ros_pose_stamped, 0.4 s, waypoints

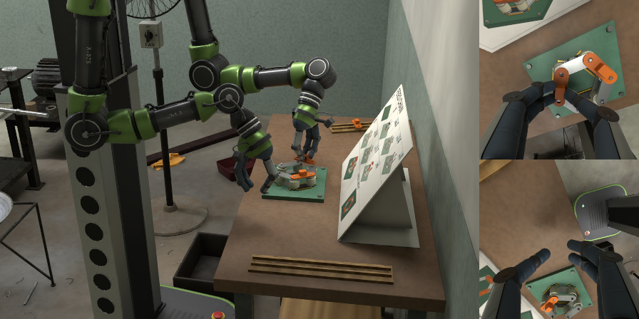R 386 -108 97, 0 0 -100, -99 17 0, 26, tips 0 -22 145, 12 21 146, -12 21 146. L 448 141 81, -1 0 -100, -33 -94 1, 10, tips 0 15 145, 12 -12 146, -12 -11 147. Base. Camera 825 -1350 820, -32 84 -44, 94 35 -3
right_pose: {position: {x: 0.3861, y: -0.1079, z: 0.0966}, orientation: {x: 0.643, y: -0.766, z: -0.001, w: 0.000}}
right_gripper: {position: 0.0260}
right_thumb: {thumb_x: 0.0000, thumb_y: -0.0222, thumb_z: 0.1451}
right_index: {index_x: 0.0115, index_y: 0.0206, index_z: 0.1464}
right_middle: {middle_x: -0.0115, middle_y: 0.0211, middle_z: 0.1464}
left_pose: {position: {x: 0.4484, y: 0.1414, z: 0.0808}, orientation: {x: 0.986, y: -0.167, z: -0.002, w: 0.002}}
left_gripper: {position: 0.0096}
left_thumb: {thumb_x: 0.0000, thumb_y: 0.0149, thumb_z: 0.1448}
left_index: {index_x: 0.0115, index_y: -0.0123, index_z: 0.1461}
left_middle: {middle_x: -0.0115, middle_y: -0.0113, middle_z: 0.1470}
base: {forward: 0.0000, left: 0.0000, turn_left: 0.000}

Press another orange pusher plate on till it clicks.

right_pose: {position: {x: 0.3863, y: -0.1082, z: 0.0965}, orientation: {x: 0.643, y: -0.766, z: -0.001, w: 0.000}}
right_thumb: {thumb_x: 0.0000, thumb_y: -0.0223, thumb_z: 0.1451}
right_index: {index_x: 0.0115, index_y: 0.0204, index_z: 0.1465}
right_middle: {middle_x: -0.0115, middle_y: 0.0218, middle_z: 0.1466}
left_pose: {position: {x: 0.4489, y: 0.1423, z: 0.0755}, orientation: {x: 0.986, y: -0.166, z: -0.002, w: 0.002}}
left_gripper: {position: 0.0000}
left_thumb: {thumb_x: 0.0000, thumb_y: 0.0097, thumb_z: 0.1432}
left_index: {index_x: 0.0115, index_y: -0.0091, index_z: 0.1451}
left_middle: {middle_x: -0.0115, middle_y: -0.0051, middle_z: 0.1448}
